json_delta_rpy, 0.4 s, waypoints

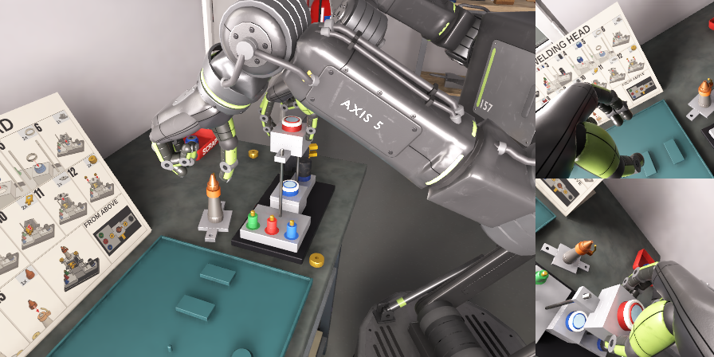R 488 -39 196, -12 -19 -97, 86 -50 -1, 53, tips 15 13 125, 24 81 126, 6 81 126, -10 43 56, -22 42 51. L 644 153 244, -9 -16 -98, -87 50 0, 44, tips 15 -17 124, 24 -76 125, 6 -76 126, -10 -41 66, -21 -39 59. Base. Camera 632 605 507, -13 -84 -53, -99 15 1

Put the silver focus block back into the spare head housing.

{"right": {"position": {"x": -1.4, "y": -0.2, "z": -44.2}, "grip": 0.40, "thumb": {"thumb_x": 3.2, "thumb_y": 44.9, "thumb_z": -15.0}, "index": {"index_x": -1.7, "index_y": -22.1, "index_z": -4.1}, "middle": {"middle_x": -1.2, "middle_y": -24.1, "middle_z": -7.1}, "ring": {"ring_x": -0.1, "ring_y": 0.3, "ring_z": -0.1}, "little": {"little_x": 0.4, "little_y": 0.0, "little_z": -0.1}}, "left": {"position": {"x": -0.2, "y": 0.0, "z": 0.1}, "rotation": {"roll": 0.1, "pitch": 0.0, "yaw": 0.0}, "thumb": {"thumb_x": 0.2, "thumb_y": 0.5, "thumb_z": 0.2}, "middle": {"middle_x": 0.0, "middle_y": 0.1, "middle_z": 0.0}, "ring": {"ring_x": 0.0, "ring_y": 0.0, "ring_z": 0.2}, "little": {"little_x": 0.2, "little_y": 0.0, "little_z": 0.0}}}
